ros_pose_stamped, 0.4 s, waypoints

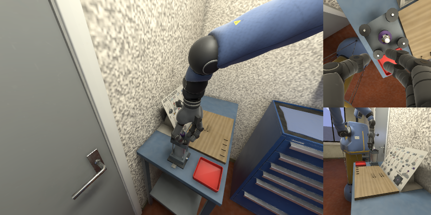R 515 -21 216, 0 0 -100, 62 -78 1, 28, tips 0 -26 177, 15 25 178, -15 24 178. Base. Camera 142 14 619, 81 17 -55, 20 -98 0
pose: {position: {x: 0.5149, y: -0.0206, z: 0.2162}, orientation: {x: 0.945, y: 0.328, z: 0.002, w: 0.002}}
gripper: {position: 0.0284}
thumb: {thumb_x: 0.0000, thumb_y: -0.0261, thumb_z: 0.1766}
index: {index_x: 0.0152, index_y: 0.0251, index_z: 0.1781}
middle: {middle_x: -0.0152, middle_y: 0.0244, middle_z: 0.1783}
base: {forward: 0.0000, left: 0.0000, turn_left: 0.000}

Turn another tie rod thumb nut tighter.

pose: {position: {x: 0.5160, y: -0.0185, z: 0.1968}, orientation: {x: 0.945, y: 0.326, z: 0.002, w: 0.002}}
gripper: {position: 0.0286}
thumb: {thumb_x: 0.0000, thumb_y: -0.0267, thumb_z: 0.1766}
index: {index_x: 0.0152, index_y: 0.0248, index_z: 0.1780}
middle: {middle_x: -0.0152, middle_y: 0.0243, middle_z: 0.1784}
base: {forward: 0.0001, left: -0.0001, turn_left: 0.000}
